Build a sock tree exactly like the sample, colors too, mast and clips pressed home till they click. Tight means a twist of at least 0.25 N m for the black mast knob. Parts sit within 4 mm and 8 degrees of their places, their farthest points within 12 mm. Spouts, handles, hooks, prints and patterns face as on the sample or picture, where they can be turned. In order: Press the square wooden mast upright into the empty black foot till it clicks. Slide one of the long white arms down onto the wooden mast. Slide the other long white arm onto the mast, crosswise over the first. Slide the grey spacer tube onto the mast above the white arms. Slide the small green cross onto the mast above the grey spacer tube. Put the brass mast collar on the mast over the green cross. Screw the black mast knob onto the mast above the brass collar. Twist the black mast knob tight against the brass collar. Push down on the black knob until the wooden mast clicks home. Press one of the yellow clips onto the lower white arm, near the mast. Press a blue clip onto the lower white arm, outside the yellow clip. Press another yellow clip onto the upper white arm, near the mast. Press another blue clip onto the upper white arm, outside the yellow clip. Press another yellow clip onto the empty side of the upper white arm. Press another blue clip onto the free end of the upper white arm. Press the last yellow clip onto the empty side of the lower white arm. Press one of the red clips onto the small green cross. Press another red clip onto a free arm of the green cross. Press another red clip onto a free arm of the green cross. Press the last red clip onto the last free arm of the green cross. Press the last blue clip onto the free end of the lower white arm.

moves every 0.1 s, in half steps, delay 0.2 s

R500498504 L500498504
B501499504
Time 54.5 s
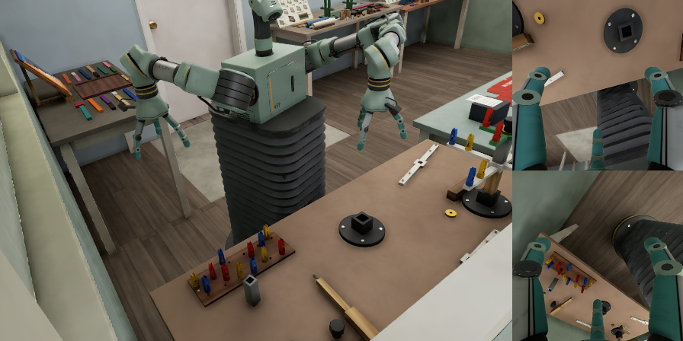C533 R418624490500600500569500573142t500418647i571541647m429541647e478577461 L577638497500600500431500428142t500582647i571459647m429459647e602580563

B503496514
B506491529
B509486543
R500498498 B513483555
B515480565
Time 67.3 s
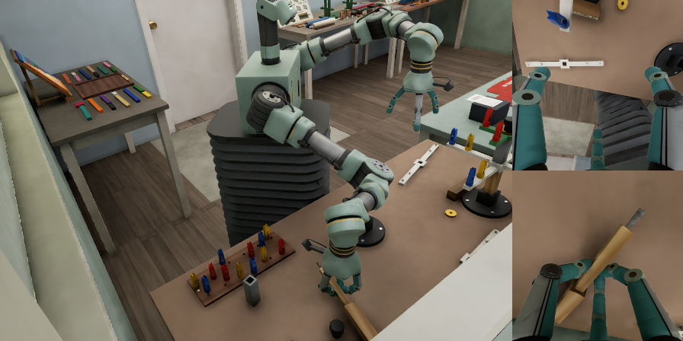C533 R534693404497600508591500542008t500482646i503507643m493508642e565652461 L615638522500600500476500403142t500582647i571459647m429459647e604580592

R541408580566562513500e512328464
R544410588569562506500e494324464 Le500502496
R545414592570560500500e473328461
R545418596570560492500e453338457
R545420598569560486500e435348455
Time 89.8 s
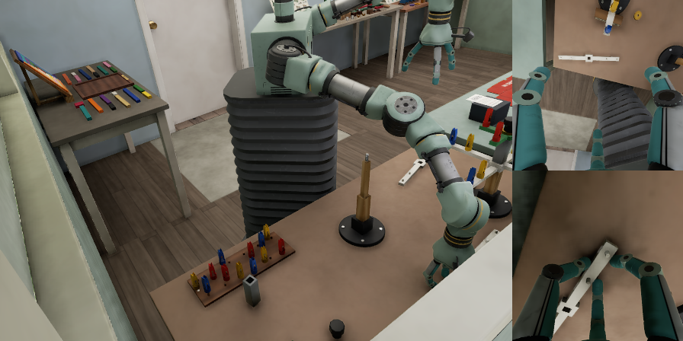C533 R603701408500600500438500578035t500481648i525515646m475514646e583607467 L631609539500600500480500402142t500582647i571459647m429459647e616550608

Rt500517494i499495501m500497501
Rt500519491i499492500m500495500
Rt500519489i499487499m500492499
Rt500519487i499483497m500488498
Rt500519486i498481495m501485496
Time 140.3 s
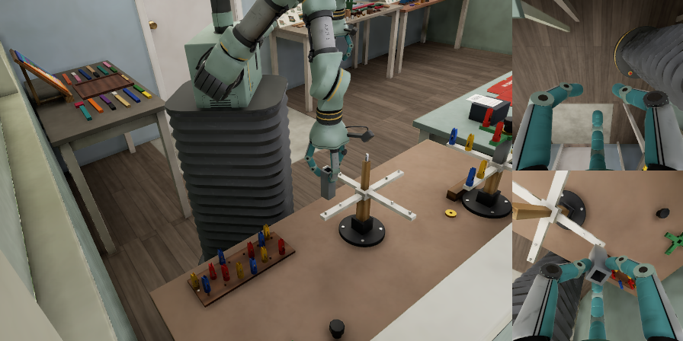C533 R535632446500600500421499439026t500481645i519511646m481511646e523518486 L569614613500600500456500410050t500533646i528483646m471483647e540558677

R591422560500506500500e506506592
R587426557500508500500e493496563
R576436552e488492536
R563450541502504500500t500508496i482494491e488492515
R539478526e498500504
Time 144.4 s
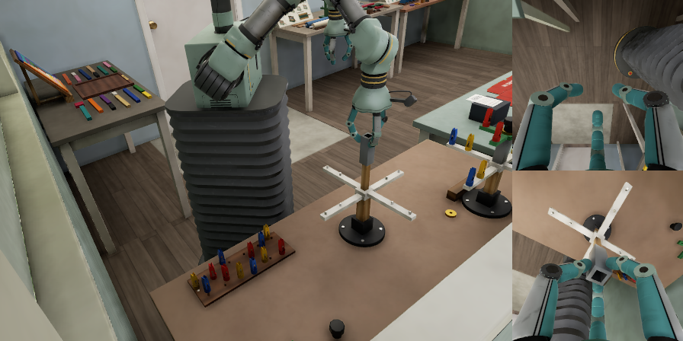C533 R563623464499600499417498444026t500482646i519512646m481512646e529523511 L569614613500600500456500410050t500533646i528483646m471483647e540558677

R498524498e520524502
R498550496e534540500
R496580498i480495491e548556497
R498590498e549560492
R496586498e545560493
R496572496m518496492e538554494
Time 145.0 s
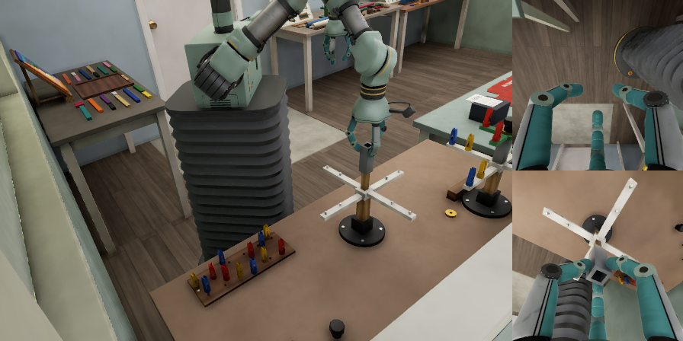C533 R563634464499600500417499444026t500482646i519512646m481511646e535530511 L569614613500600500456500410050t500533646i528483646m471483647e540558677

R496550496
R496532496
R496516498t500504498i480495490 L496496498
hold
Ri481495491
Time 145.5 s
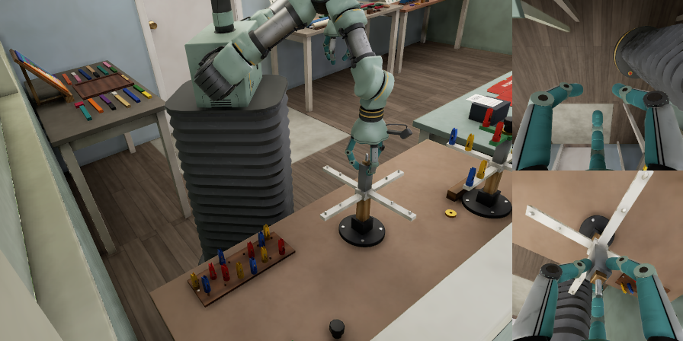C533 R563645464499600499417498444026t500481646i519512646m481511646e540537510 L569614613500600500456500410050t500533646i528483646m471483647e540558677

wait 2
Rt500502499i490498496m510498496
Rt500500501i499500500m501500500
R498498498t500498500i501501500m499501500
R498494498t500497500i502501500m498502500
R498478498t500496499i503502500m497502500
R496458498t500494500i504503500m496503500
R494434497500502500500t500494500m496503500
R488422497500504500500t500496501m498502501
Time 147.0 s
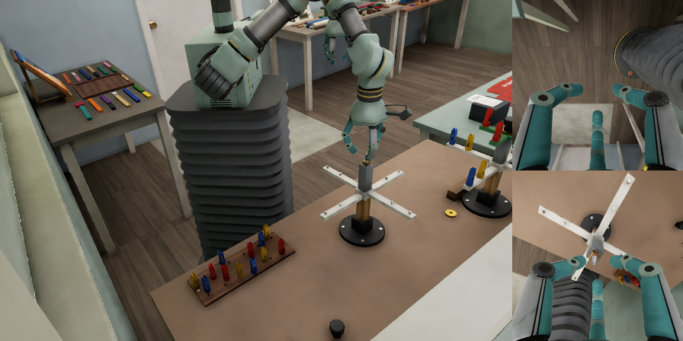C533 R560627463499600499416498446042t500472647i525515646m474515647e531524512 L569614613500600500456500410050t500533646i528483646m471483647e540558677

R427448478500508500500e464464500
R414456473500508500500e464466498
R404460471500508498500e459464491
R402464471500508498500
R408468472500508500500
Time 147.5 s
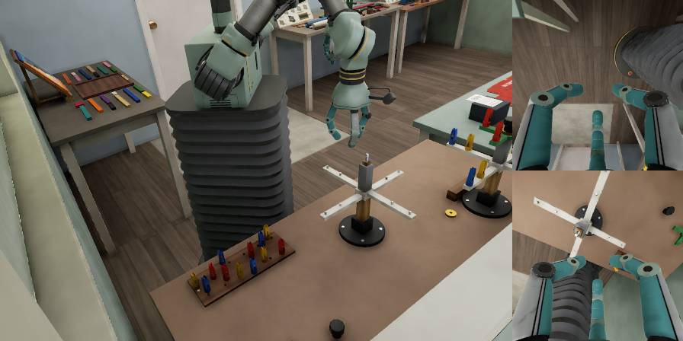C533 R545615459499600500413499451042t500471647i525515647m475515647e521515511 L569614613500600500456500410050t500533646i528483646m471483647e540558677

R427476478
R450482485502504500500
R473490491
hold
hold
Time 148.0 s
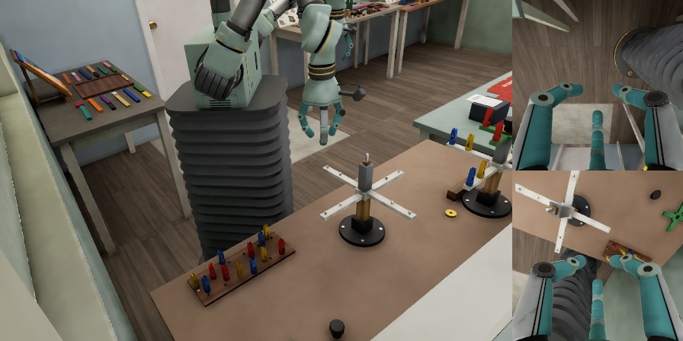C533 R530610454500600500411500455042t500471647i525515647m475515647e514509508 L569614613500600500456500410050t500533646i528483646m471483647e540558677

hold
hold
hold
B508501500
B519503501
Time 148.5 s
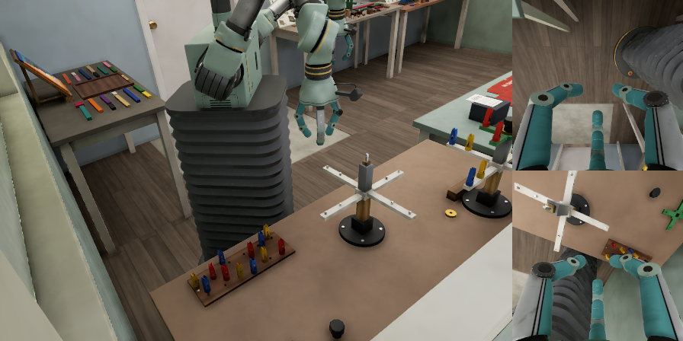C533 R529609453500600500411500455042t500471647i525515647m475515647e513509508 L569614613500600500456500410050t500533646i528483646m471483647e540558677

B529504501
B529504501
B522503500
hold
hold
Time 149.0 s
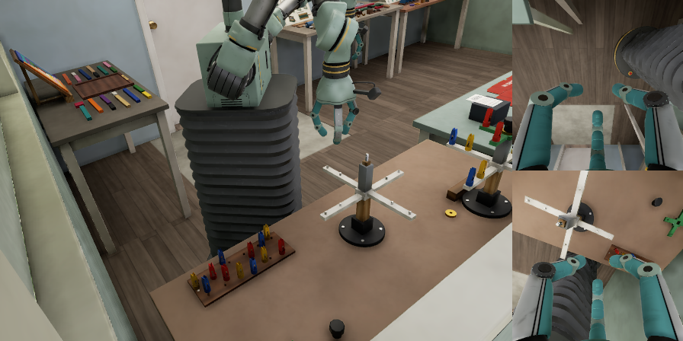C533 R541610453500600500411500455042t500471647i525515647m475515647e523509507 L581615613500600500456500410050t500533646i528483646m471483647e549558676

hold
hold
hold
hold
hold
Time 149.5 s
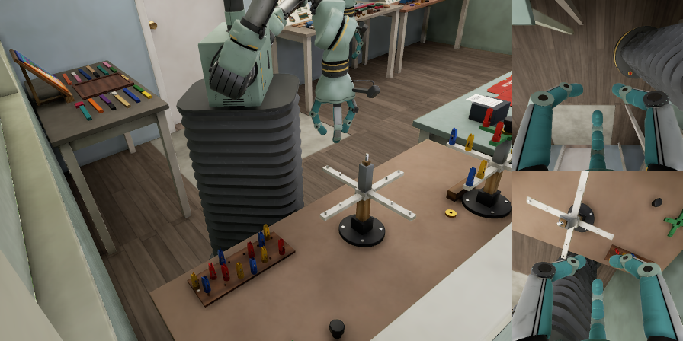C533 R538609453501600500411501455042t500471647i525515647m475515647e524508507 L579613613501600500456500410050t500533646i528483646m471483647e551558677

hold
hold
hold
hold
hold
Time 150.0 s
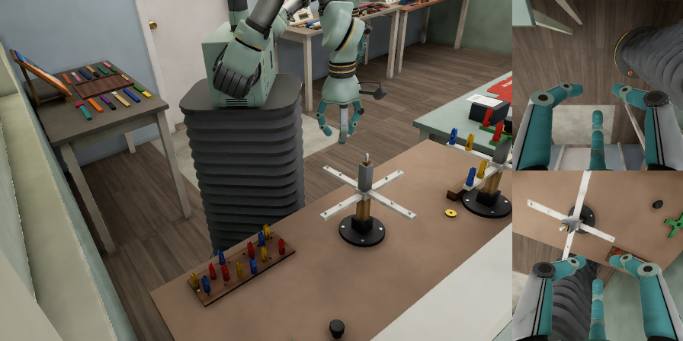C533 R541609453500600500411500455042t500471647i525515647m475515647e525509507 L582614613500600500456500410050t500533646i528483646m471483647e552558676

R502500498
hold
L498498498
hold
hold
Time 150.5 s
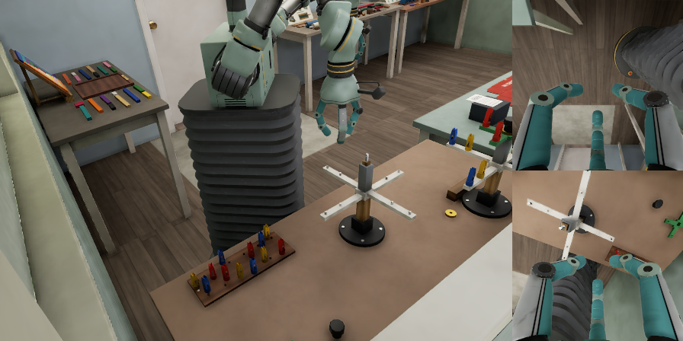C533 R541609453500600500411500455042t500471647i525515647m475515647e525509507 L581614613500600500456500410050t500533646i528483646m471483647e552558676

hold
hold
hold
hold
hold
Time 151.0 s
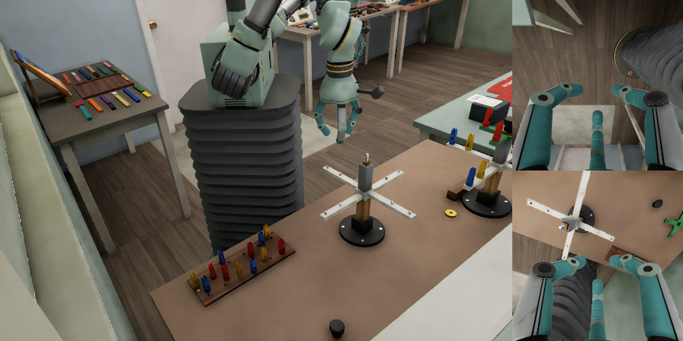C533 R541609453500600500411500455042t500471647i525515647m475515647e525509507 L581614613500600500456500410050t500533646i528483646m471483647e551558676

R498500498
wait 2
R485518476500498500500t500492500i507504500m494504500
R470540451500496500500t500483500i514508500m486508500
R453564423500494500500t500477500i521511500m480511500
R445578408500492500500t500474500i523513500m477513500
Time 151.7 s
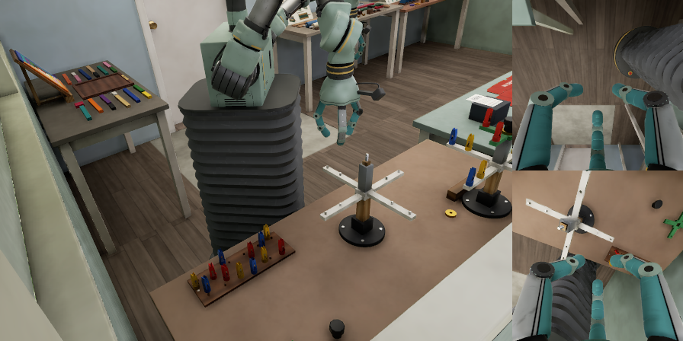C533 R540611451500600500411500454049t500467647i528516647m472516647e525509506 L581614613500600500456500410050t500533646i528483646m471483647e552558676

R440584400500490500500t500474499i524514499m476514499
R440586400500490500500t500481500i520512499m480512499
R441584402498490500500t500486499
R441584402498492500500t500492500
R441584402498490500500t500496500
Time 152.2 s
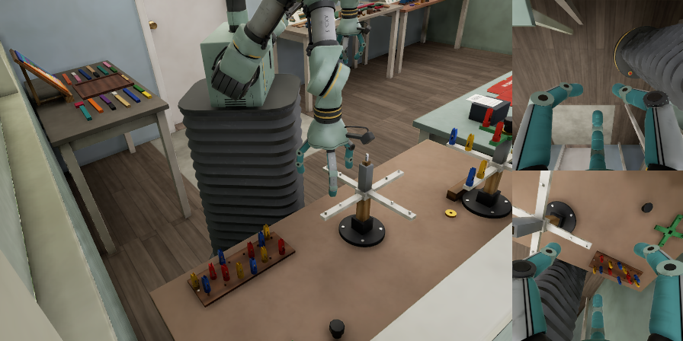C533 R530628431500600501414501449123t500431647i560535647m440535647e525513477 L581614612500600500456500410050t500533646i528483646m471483647e552558676

R441586402500490500500t500499500
R441586402500490498500t500501500
R441584402498492498500
R441584404498492498500e465586401
R441584404498492500500e468592411
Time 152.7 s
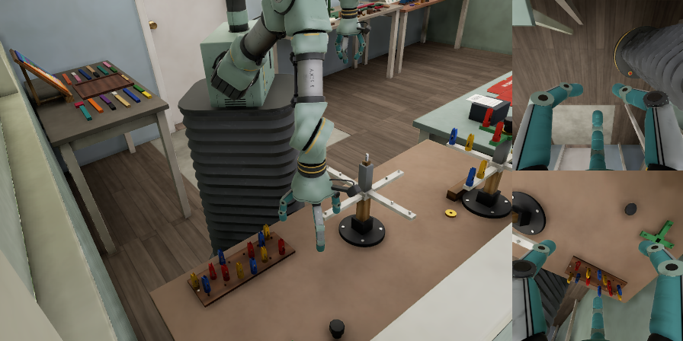C533 R518647410500600501418501443132t500426647i564537647m436537647e518526448 L581614612500600500456500410050t500533646i528483646m471483647e551558676

R443584404498490500500
R443584404498490500500
R443584404498490500500
R441584404498490500500
R443584406498492500500
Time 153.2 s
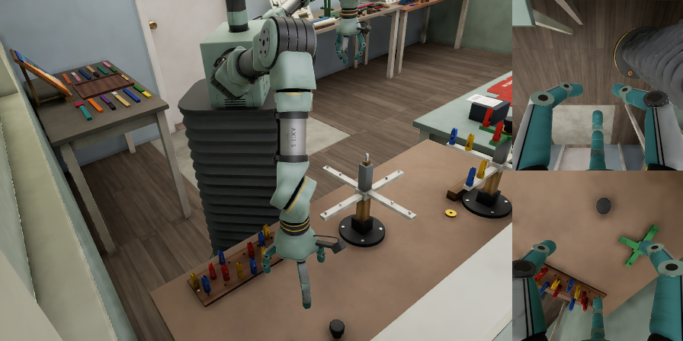C533 R506666389500600501422500437131t500426647i564537647m436537647e509545428 L581614612500600500456500410050t500533646i528483646m471483647e551558676

R443582408498492498500
R448574417498492498500
R456562429e469608475
R468546451498496500500e497588490
R483532474e522570500
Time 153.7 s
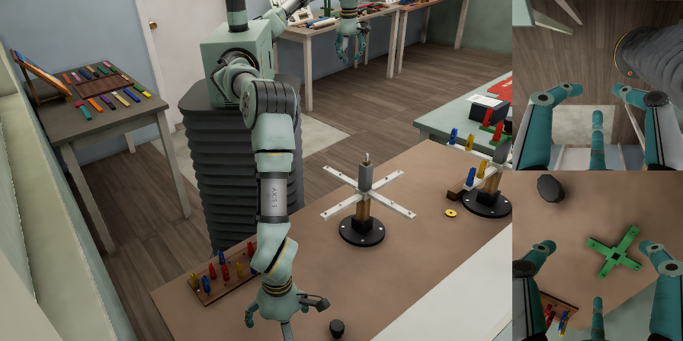C533 R494686367500600501427500432131t500426647i564537647m436537647e497574414 L581614612500600500456500410050t500533646i528483646m471483647e552558676

R495518491498498500500e522544502
Re517520504
R500500502
hold
hold
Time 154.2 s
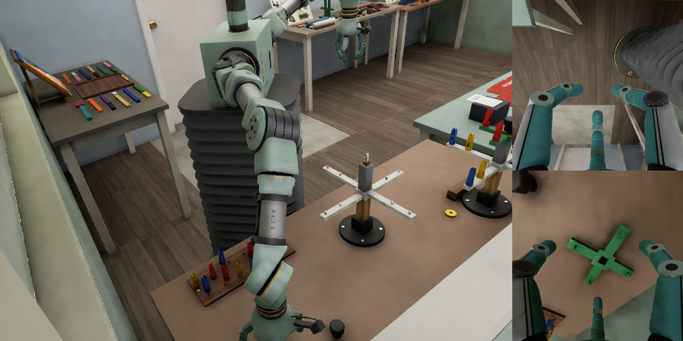C533 R492690363499600500427500431131t500426647i564537647m436537647e499584414 L581614612500600500456500410050t500533646i528483646m471483647e552558676

hold
hold
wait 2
R498494504
R499494506
R499494506
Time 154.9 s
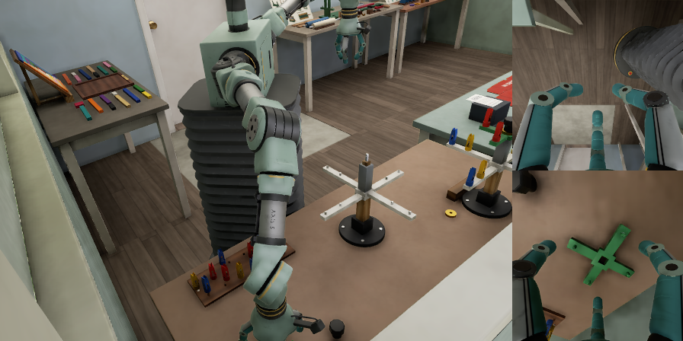C533 R492690363500600500427500431131t500426647i564537647m436537647e500583414 L581614612500600500456500410050t500533646i528483646m471483647e552558676

hold
hold
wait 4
R498516502e512526503 Le502500498
R498534502e525554507
R498548502e531574511
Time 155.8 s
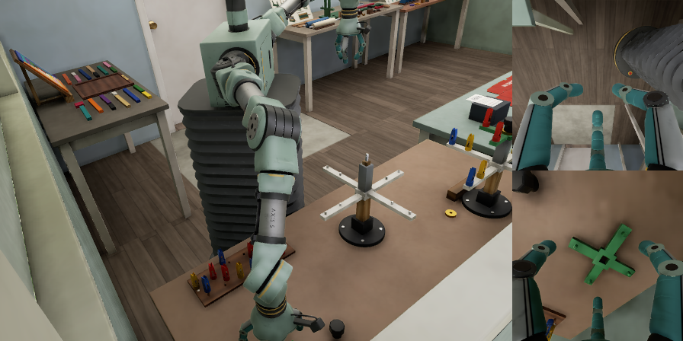C533 R492691364500600500427500431131t500426647i564537647m436537647e500583414 L581614612500600500456500410050t500533646i528483646m471483647e552558676

R500548502e530576513
R500538502500500498500e519562512
R498526504e513546509
hold
R498502504
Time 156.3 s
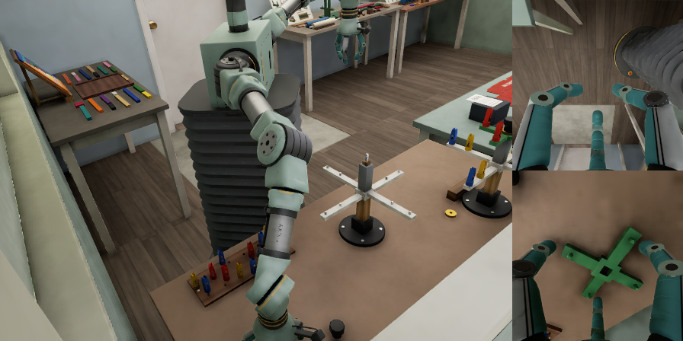C533 R492700364500600500427500431131t500426647i564537647m436537647e505595416 L581614612500600500456500410050t500533646i528483646m471483647e551558676

hold
hold
Rt500508500i495497500m505497500 L498498502
Rt500510501
Rt500510501
Rt500509500
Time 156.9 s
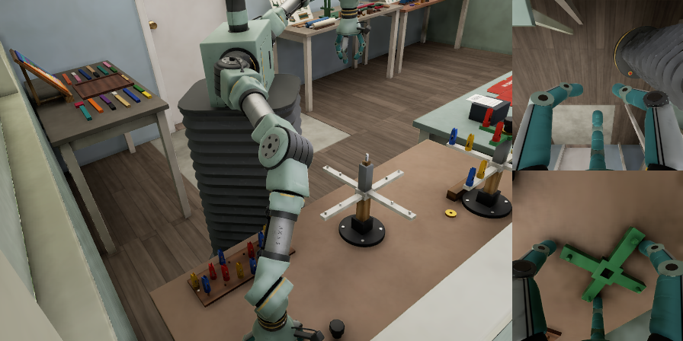C533 R492701364500600500427500431129t500428647i563536647m437536647e505598417 L581614612500600500456500410050t500533646i528483646m471483647e551558676

Rt500508499i499499500m501499500
Rt500507499m502498500
Rt500509498i498497500m503496500
Rt500511499i497495501m503494501
Rt500515499i497493501m504492501
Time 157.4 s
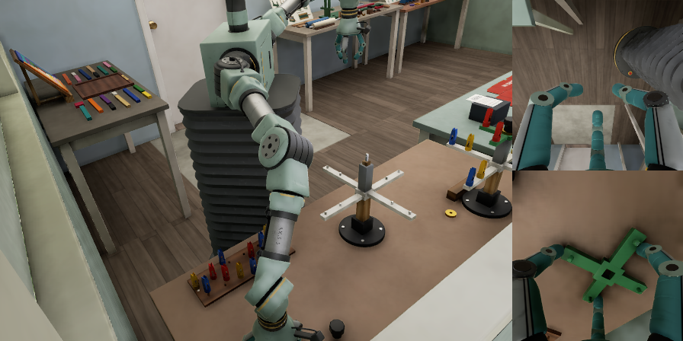C533 R492701364500600500427500431117t500438646i559536646m441536646e505598417 L581614612500600500456500410050t500533646i528483646m471483647e551558676

Rt500519499i496491501m504490501
Rt500523499i496489501m504488501
hold
Rt500503502i499497501m501497501
R500494502t500507501i499496501m501495501
R507478507500504500500t500512501i499494501m502493502
R518458514500510500500t500518499i498492501m502492501
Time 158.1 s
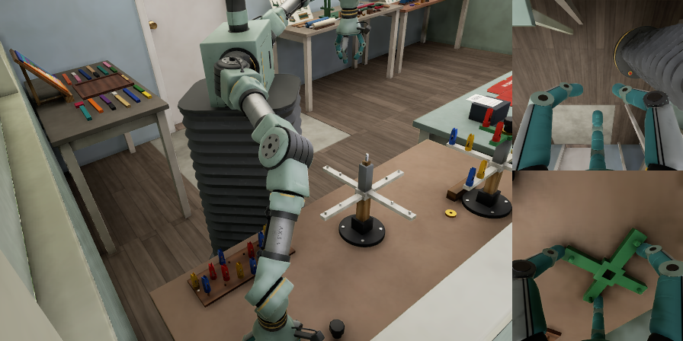C533 R492701364500600500427500431116t500439646i559536646m441536646e505598417 L581614612500600500456500410050t500533646i528483646m471483647e551558676

R542440532500522500500t500520499i498490501m503490501
R562428547500532500500i497488501m503488501
R581422561500540500500
R588418567500544500500
R590420570500548500500
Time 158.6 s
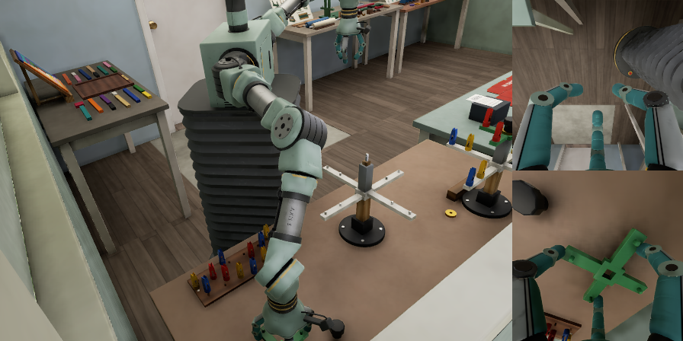C533 R501690371501600500417500444115t500440647i559535647m441535647e517584421 L581614612500600500456500410050t500533646i528483646m471483647e551558676

R590420570500548500500
R590422570500548502500
R588422571502546502500
R587422575502546500500
R583420577502546500500
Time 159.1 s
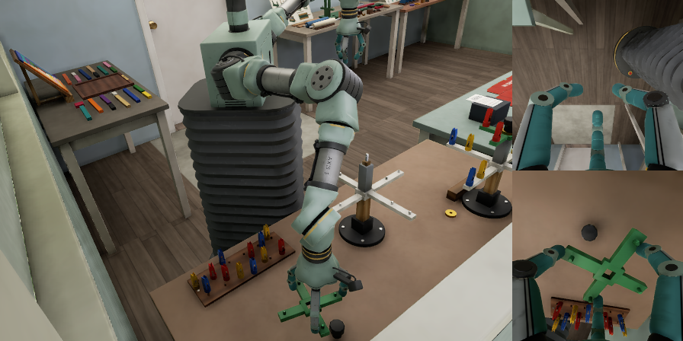C533 R519675384500600500404500473115t500440647i559535647m441535647e533571433 L581614612500600500456500410050t500533646i528483646m471483647e551558676

R580420582500546500500
R576422586502546500500
R572422588502546500500
R569422591502548500500
R563422594502548502500
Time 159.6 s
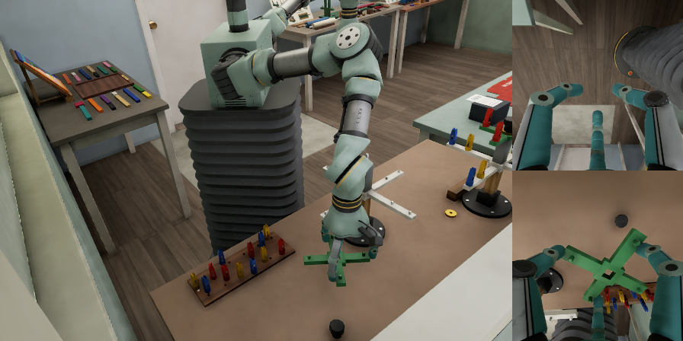C533 R537659402500600500400500508115t500440647i559535647m441535647e549560455 L581614612500600500456500410050t500533646i528483646m471483647e551558676

R559422596502548502500
R556422600502546500500
R552422603500546500500
R546424604500546500500
R542424606502546502500
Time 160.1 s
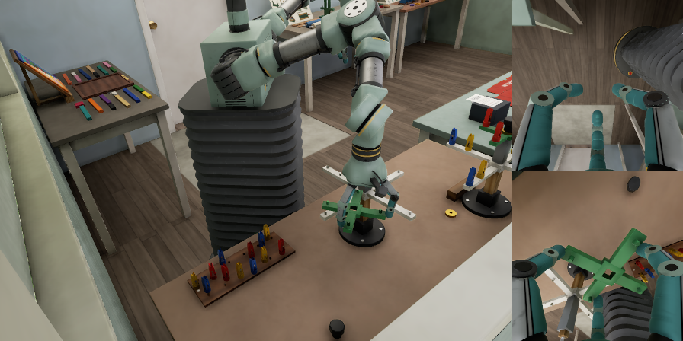C533 R551640425500600500411500545115t500440647i559535647m441535647e558550487 L581614612500600500456500410050t500533646i528483646m471483647e551558676

R542426606502546500500
R537434598502542500500
R524456568502530500500e482470568
Re472448515
R501494506e463428474
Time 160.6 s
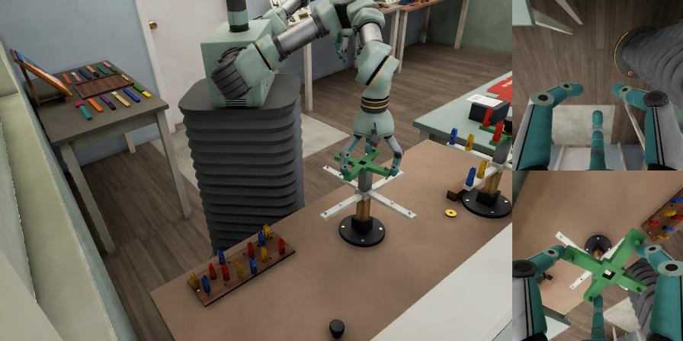C533 R559627445500600500428500570115t500440647i559535647m441535647e558547509 L581614613500600500456500410050t500533646i528483646m471483647e551558676

Re459426460
Re457428457
Re457434455
Re454440451
Re454446447
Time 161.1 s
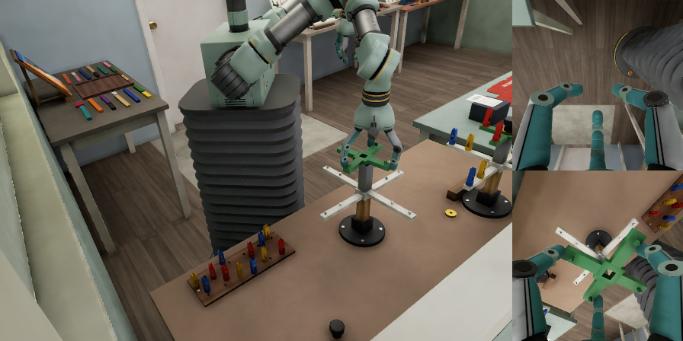C533 R560626447500600501431499572115t500440647i559535647m441535647e550533508 L581614612500600500456500410050t500533646i528483646m471483647e551558676

R500496504500502500500e456454453
R512484531500512500500e472470501
R523476560500524500500e492488553
R526484572500528500500e509508578
R521504562500524500500e517520562
